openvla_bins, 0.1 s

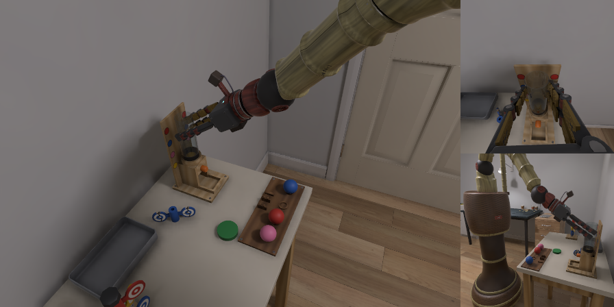R -110 -64 793, -73 23 64, 39 -62 68, 48. Camera 667, -7 -75 -66

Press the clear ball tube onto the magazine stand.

128 128 128 128 128 128 114
